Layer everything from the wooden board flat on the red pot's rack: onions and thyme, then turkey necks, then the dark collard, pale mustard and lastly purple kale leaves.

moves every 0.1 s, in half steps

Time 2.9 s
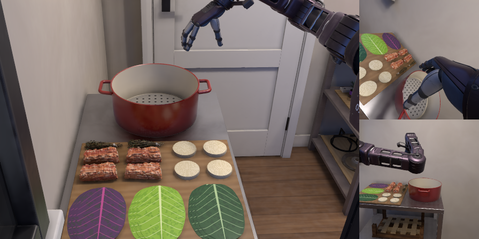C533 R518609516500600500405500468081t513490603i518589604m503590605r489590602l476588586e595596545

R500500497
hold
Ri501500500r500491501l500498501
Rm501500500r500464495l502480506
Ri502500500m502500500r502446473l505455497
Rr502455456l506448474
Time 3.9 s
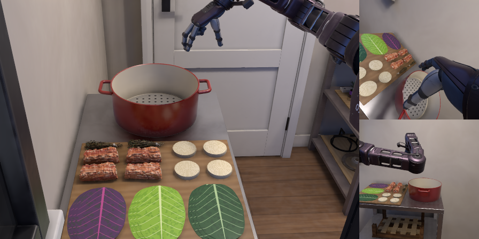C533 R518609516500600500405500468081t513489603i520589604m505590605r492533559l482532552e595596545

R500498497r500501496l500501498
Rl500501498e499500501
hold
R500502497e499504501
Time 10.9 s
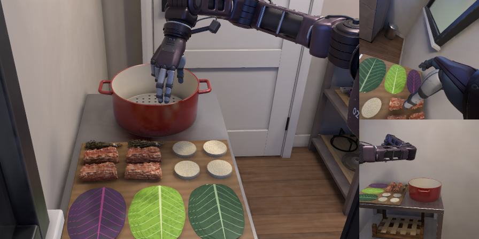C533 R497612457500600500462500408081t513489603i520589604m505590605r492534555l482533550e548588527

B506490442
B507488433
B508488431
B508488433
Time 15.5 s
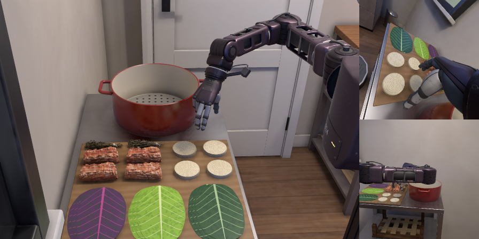C533 R525662498500600500450500413081t513489603i520589604m505590605r492534555l482533550e586614560

R532578481500490500500
R522556485500492500500e500508500
R511530491
R504510496500498500500
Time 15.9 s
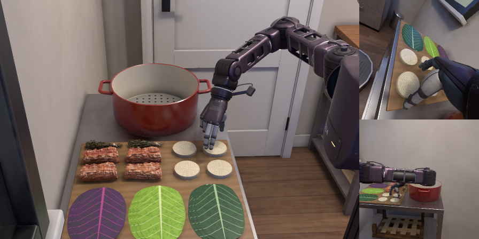C533 R529674496500600500455500411081t513489603i520589604m505590605r492534555l482533550e587616560

hold
hold
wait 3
R499500499
hold
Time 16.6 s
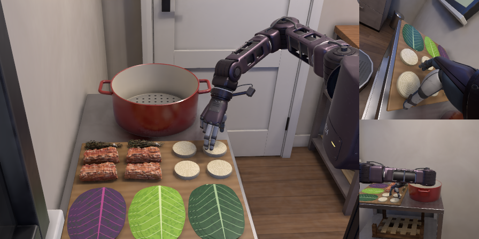C533 R529674496500600500455500411081t513489603i520589604m505590605r492534555l482533550e587616560

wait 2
R500502497
R500506497
R503510497501500499500
R503512497
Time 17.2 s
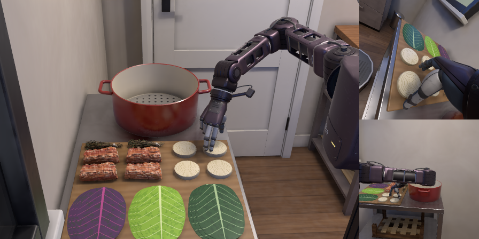C533 R529675496500600500455500411081t513489603i520589604m505590605r492534555l482533550e586617559

R503512497
R500512497
R500512497
R500512497
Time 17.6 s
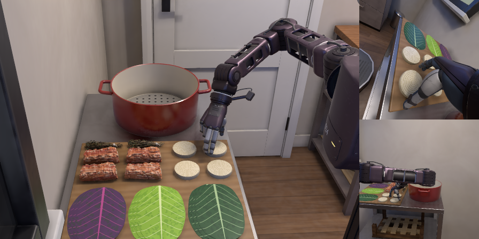C533 R530677495500600500455500411081t513489603i520589604m505590605r492534555l482533550e586617559

R501512499
R501512499
R501512499
R500512497
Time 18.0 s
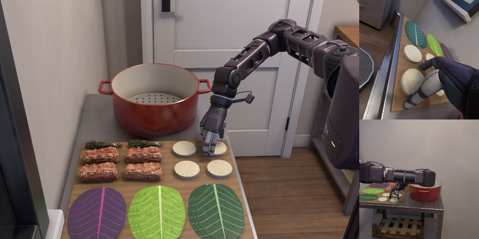C533 R530680495500600500455500411081t513489603i520589604m505590605r492534555l482533550e585618559

R500512497
R500512497
R501512499
R501512499
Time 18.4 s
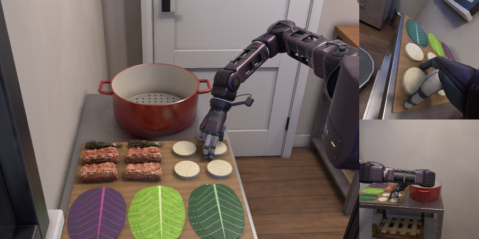C533 R530682495500600500455500411081t513489603i520589604m505589605r492534555l482533550e585619559

R501498499
hold
hold
hold
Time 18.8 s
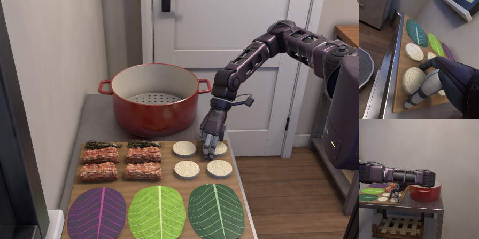C533 R530682495500600500455500411081t513489603i520589604m505590605r492534555l482533550e585619559

hold
hold
Rt500506501i500492501m500493500
Rt500512501i500485501m500488500
Rt500512501m500488500
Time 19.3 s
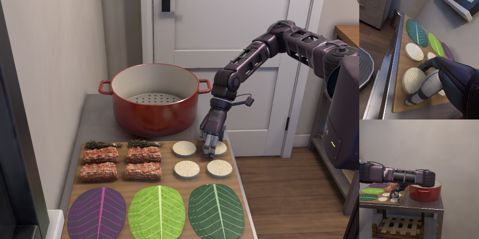C533 R530682495500600500455500411070t513497604i520578605m505581605r492534555l482533550e585619559

Rt500512500i500490500m500488500
Rt500503501i500501500m500502500
Rt500508502i499499501m500501500r500500498l501500498
Ri499498501
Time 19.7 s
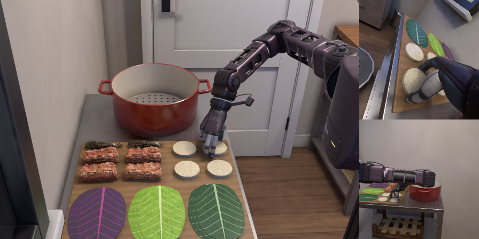C533 R530682495500600500455500411068t513499605i520579605m505580605r492534555l482533550e585619559

Rt500510501i499494501m500496500r500500497
Rt501508500i500493500m500495500l501500498
Rr500500498
Rr500500498l500500498
Rm500497500r500500498l500500498
R500484500t500509501r500500498
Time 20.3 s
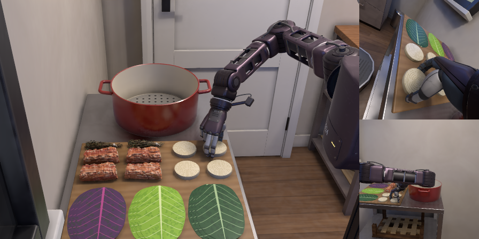C533 R530682495500600500455500411065t513500605i520577605m505578605r492534551l482533546e585619559

R499458499
R494428503r500500498l500500498
R488406507
R475398518
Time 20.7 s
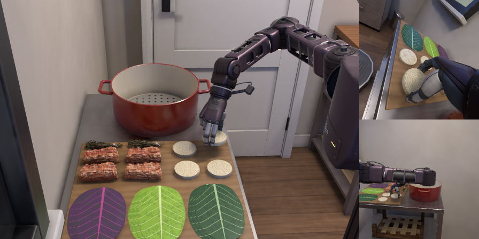C533 R529673496500600500455500411065t513500605i520577605m505578605r492534549l482533545e587616560

R461402530
R448414541r500501499l500501499
R438430549
R427444558
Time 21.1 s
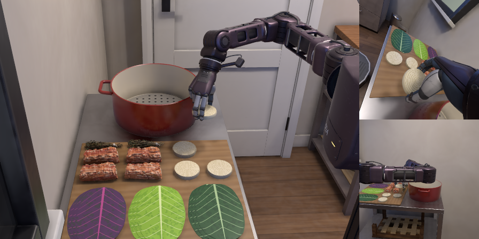C533 R519653504500600500455500411065t513500605i520577605m505578605r492534548l482534543e584612559

R421456563
R420468565r499501499l500501500
R419474566
R417476565
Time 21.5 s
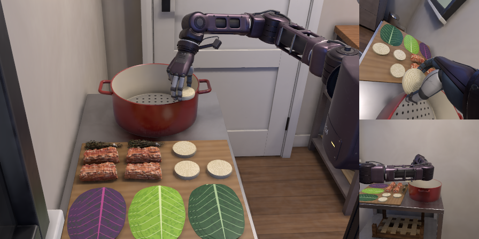C533 R503645517501600500456500410065t513500605i520577605m505578605r491535547l482535543e574611555

R419480563
R431484556501500501500
R446486543
R467490527e468458476
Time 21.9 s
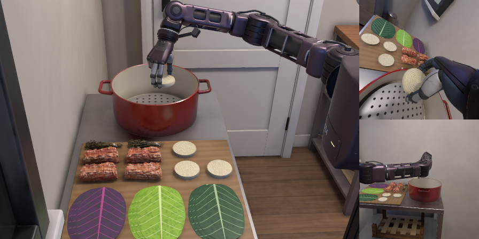C533 R489642529501600499456499410065t513500605i520577605m505578605r491535547l482535543e561609548

R486494512
hold
hold
hold
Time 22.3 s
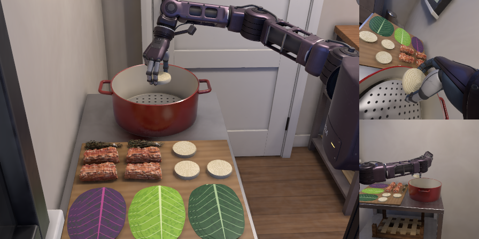C533 R487641530500600500456500410065t513500605i520577605m505578605r491535547l482535543e560605546

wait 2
R503498497
R504498496
hold
R503498497
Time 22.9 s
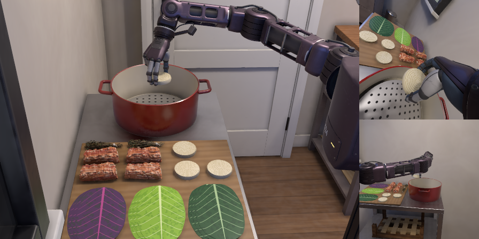C533 R487641530500600500456500410065t513500605i520577605m505578605r491535547l482535543e560605547

hold
hold
R501528496e506506503
R498560496e501514501
R500594497
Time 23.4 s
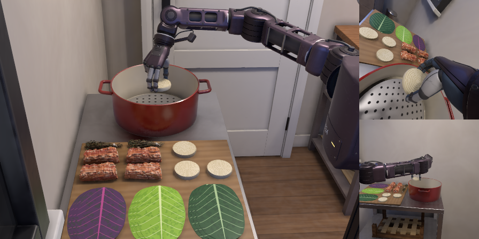C533 R487647530500600500456500410065t513500605i520577605m505578605r491535547l482535543e560606547

R500608497t501508500r500501500
R501616499
R501612499
R503596497
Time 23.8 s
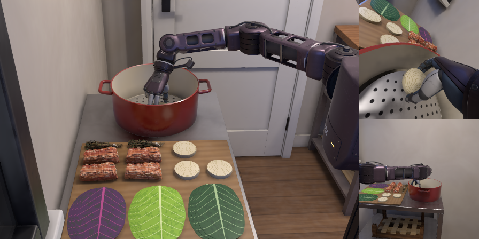C533 R487672530501600500456500410065t513500605i520577605m505578605r491536547l482535543e559616546

R503572497
R503548497
R501532499t500506501i499496501m500498500
R501516499t500502500i500499500m500499500
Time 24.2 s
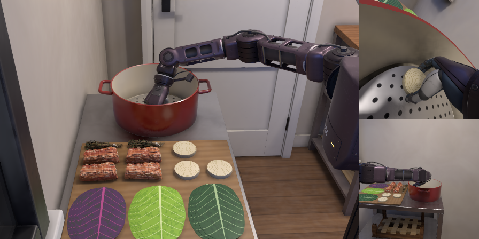C533 R487682530500600500456500410065t513500605i520578606m505578605r491536547l482535543e558622545

Rt500499500i500501500m500501500
Rt500497500i500503500m500503500
Rt500495500i500505500m500506500
Rt500495500i500506500r500500501l500500501
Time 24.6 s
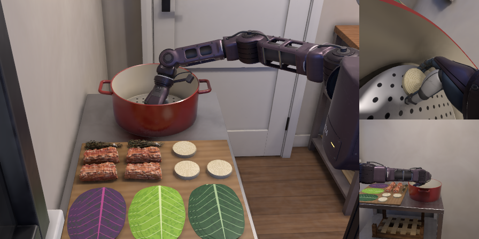C533 R487682530500600500456500410072t513497605i520581605m505581605r491536547l482535543e558622544

Rt500497500i500504500r500498505l501498505
Rr500499504l500499504
Rr500497504l500499502
Rr500498503l500500501
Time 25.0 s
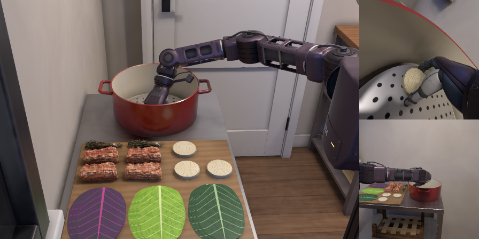C533 R487682530500600500456500410079t513494604i520585605m505584605r491534552l482534547e558622544

Rr500499503l500500501
hold
Rl500500501
Rr500501501l501500501
R503482497
R503452497l501500501
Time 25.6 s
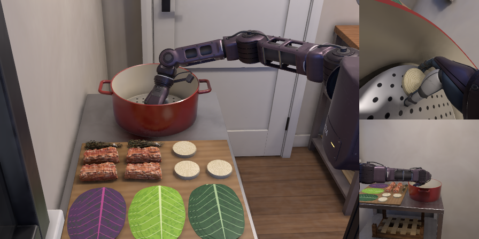C533 R487682530500600500456500410079t513494604i520585605m505584605r491534555l482533549e558622545

R501418499
R501394499e509448511
R503380497l500499501
R503376497
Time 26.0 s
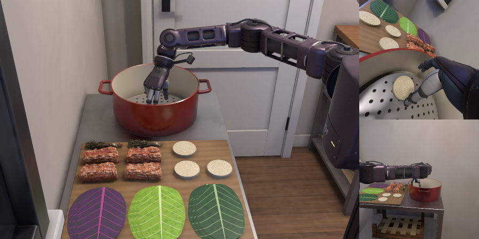C533 R487662530500600500456500410079t513494604i520585605m505584605r492534555l482533549e560613547

R505378491t500496499i500504499m500505500
R512384481e513450504
R530406459e529448513
R553440432e547462525
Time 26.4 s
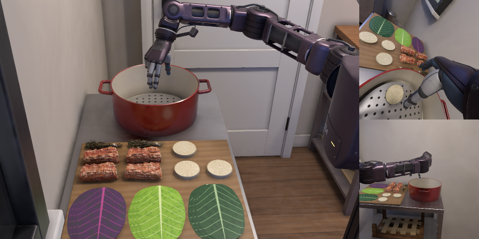C533 R489640526500600500456500410081t513490603i520589604m505589605r492534555l482532550e563603548

R571472410
R576488401
R575494400
R575496397
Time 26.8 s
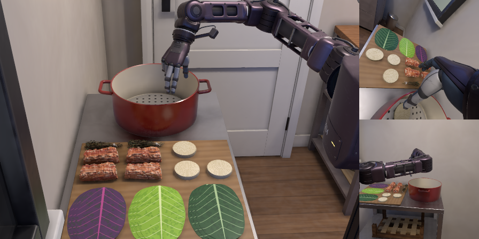C533 R501636511500600501456500410081t513490603i520589604m505589605r492534555l482532550e572600554

R576498396
R577498397
R576498399
R576496399
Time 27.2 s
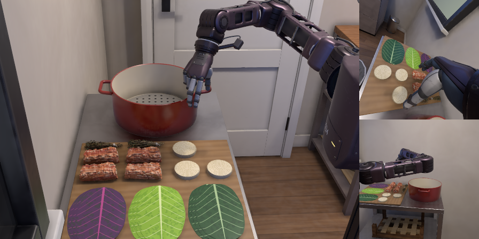C533 R518636489500600501455500411081t513490603i520589604m505589605r492534555l482532550e575600555

R569512406
R560540416e478492488
R543574439
R523600467
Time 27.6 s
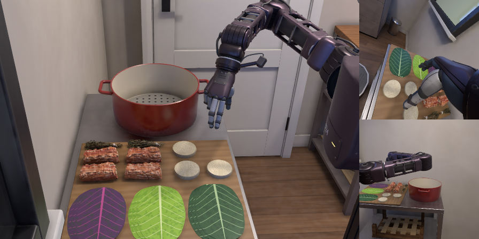C533 R530642473500600501455500410081t513490603i520589604m505589605r492534555l482532550e570598552

R508616488
R501622499
R501608499
R501584499
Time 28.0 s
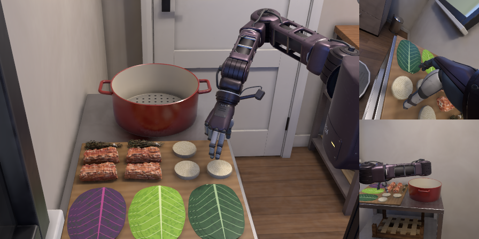C533 R531666472501600500456500410081t513490603i520589604m505589605r492534555l482532550e567609552

R501552499
R501524499
R501506499
hold
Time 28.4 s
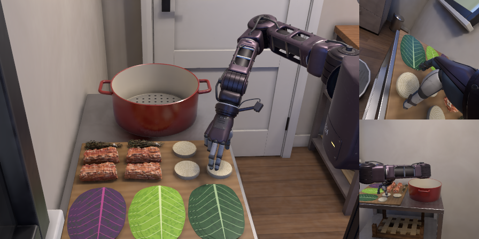C533 R531672472500600500456500410081t513490603i520589604m505589605r492534555l482532550e567612552

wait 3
R499498499
hold
R499500499
Re499496499
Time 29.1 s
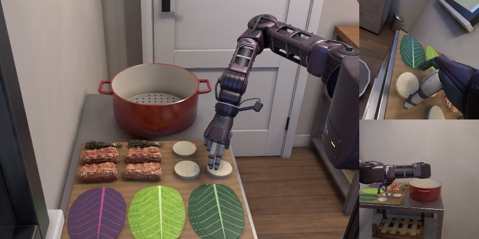C533 R531672472500600500456500410081t513490603i520589604m505589605r492534555l482532550e567612552

hold
hold
R501520496
R503540494500502503500
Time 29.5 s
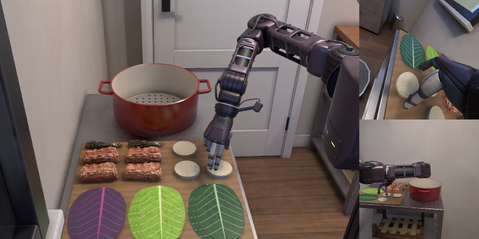C533 R531673472500600500456500410081t513490603i520589604m505589605r492534555l482532550e566612551

R503550494
R503542497
R501526499500500500500
hold
